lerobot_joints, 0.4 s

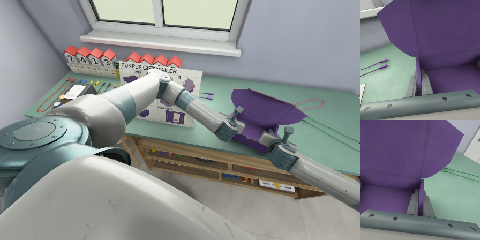R joints 57 41 -93 117 -1 -75 92, 665 -181 840, 83 0 -56, 0 -100 0, 9. L joints 66 20 -105 109 5 -87 103, 662 29 840, 83 0 -56, 0 -100 0, 9. Torso joints 736. Base. Head 31 54. Camera 118 37 1451, 49 30 -82, 52 -85 0
{"right_j1.pos": 57.1, "right_j2.pos": 41.3, "right_j3.pos": -92.8, "right_j4.pos": 116.6, "right_j5.pos": -0.9, "right_j6.pos": -75.3, "right_j7.pos": 92.3, "right_grip.pos": 7, "left_j1.pos": 66.4, "left_j2.pos": 19.9, "left_j3.pos": -104.6, "left_j4.pos": 108.8, "left_j5.pos": 5.3, "left_j6.pos": -87.1, "left_j7.pos": 103.3, "left_grip.pos": 7, "t1.pos": 736.3, "forward.pos": 0.0, "left.pos": 0.0, "turn_left.pos": 0.0, "pan.pos": 31.5, "tilt.pos": 54.4}

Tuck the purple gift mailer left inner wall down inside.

{"right_j1.pos": 56.2, "right_j2.pos": 44.7, "right_j3.pos": -92.9, "right_j4.pos": 113.9, "right_j5.pos": -2.1, "right_j6.pos": -69.6, "right_j7.pos": 93.1, "right_grip.pos": 5, "left_j1.pos": 65.4, "left_j2.pos": 14.9, "left_j3.pos": -104.7, "left_j4.pos": 102.1, "left_j5.pos": 5.2, "left_j6.pos": -84.8, "left_j7.pos": 103.7, "left_grip.pos": 5, "t1.pos": 736.1, "forward.pos": 0.0, "left.pos": -0.1, "turn_left.pos": 0.0, "pan.pos": 31.5, "tilt.pos": 54.4}
